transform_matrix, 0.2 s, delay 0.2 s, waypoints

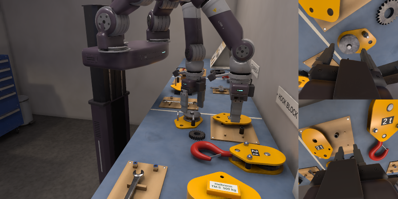R 541 -156 988, 0 0 -100, 24 -97 0, 32. L 360 -71 959, 1 0 -100, -41 -91 0, 84. Base. Camera 636 -892 1301, -48 81 -34, 86 50 -2
right matrix: 0.971 0.239 0.004 0.541 0.239 -0.971 0.000 -0.156 0.004 0.001 -1.000 0.988; gripper: 0.032
left matrix: 0.912 -0.410 0.006 0.360 -0.410 -0.912 -0.002 -0.071 0.007 0.000 -1.000 0.959; gripper: 0.084
base: 0.000 0.000 0.000

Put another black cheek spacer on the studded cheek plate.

right matrix: 0.971 0.239 0.012 0.558 0.239 -0.971 0.000 -0.121 0.011 0.003 -1.000 0.981
left matrix: 0.914 -0.405 0.009 0.360 -0.405 -0.914 -0.007 -0.035 0.011 0.003 -1.000 0.985; gripper: 0.044
base: 0.000 0.000 -0.001
